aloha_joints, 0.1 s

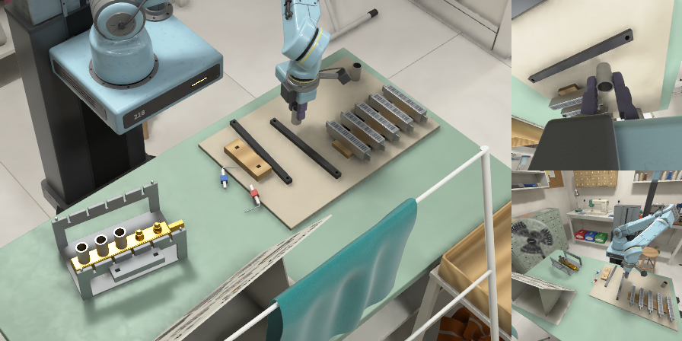R joints -64 55 -75 108 36 81 45, 518 144 78, 0 0 -100, -98 21 0, 21. Torso joints 517. Camera 1408 -803 1369, -48 45 -75, 66 75 3
[-1.109, 0.958, -1.313, 1.885, 0.627, 1.405, 0.793, 0.29, 0.517]

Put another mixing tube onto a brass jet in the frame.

[-0.992, 0.923, -1.297, 1.917, 0.615, 1.361, 0.690, 0.01, 0.517]
